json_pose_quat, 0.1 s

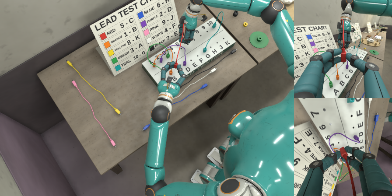R 580 -221 161, -5 33 -94, -85 48 21, 1, tips 0 -11 145, 12 12 148, -12 2 144. L 505 -56 236, 38 -91 -18, -92 -39 1, 9, tips 0 15 145, 12 -11 146, -12 -11 146. Base. Camera 266 413 1351, 21 -24 -95, -77 -63 0
{"right": {"position": [0.580, -0.221, 0.161], "rotation": [0.062, -0.486, 0.857, 0.158], "gripper": 0.001, "thumb": [0.000, -0.011, 0.145], "index": [0.012, 0.012, 0.148], "middle": [-0.012, 0.002, 0.144]}, "left": {"position": [0.505, -0.056, 0.236], "rotation": [0.357, 0.640, -0.423, 0.533], "gripper": 0.009, "thumb": [0.000, 0.015, 0.145], "index": [0.012, -0.011, 0.146], "middle": [-0.012, -0.011, 0.146]}, "base": [0.000, 0.000, 0.000]}

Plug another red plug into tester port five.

{"right": {"position": [0.586, -0.230, 0.136], "rotation": [0.059, -0.485, 0.858, 0.156], "gripper": 0.000, "thumb": [0.000, -0.002, 0.141], "index": [0.012, -0.004, 0.141], "middle": [-0.012, 0.001, 0.144]}, "left": {"position": [0.509, -0.056, 0.203], "rotation": [0.330, 0.659, -0.398, 0.546], "gripper": 0.000, "thumb": [0.000, 0.005, 0.142], "index": [0.012, -0.003, 0.143], "middle": [-0.012, -0.005, 0.144]}}
